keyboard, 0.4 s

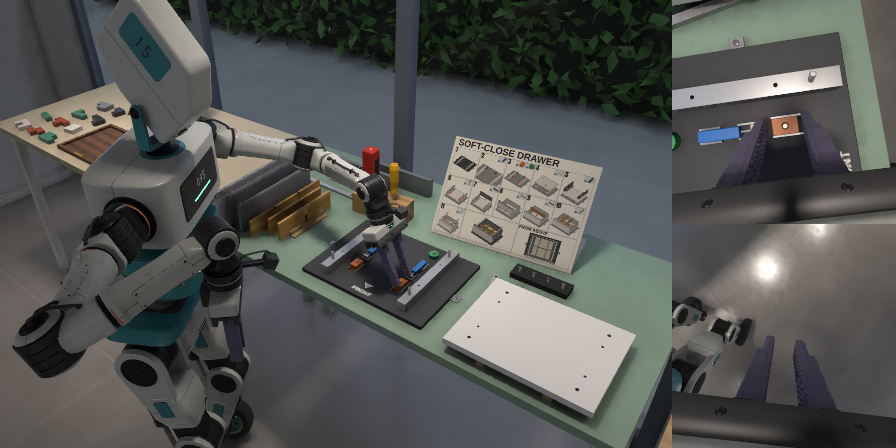R -219 814 796, 0 100 0, 8 0 -100, 25. L 137 989 1214, 29 93 -23, -63 0 -77, 43. Base. Camera 1027, -2 56 83, 100 4 0

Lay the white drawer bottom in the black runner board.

L> a37 r57 w47 i1 q9 j3
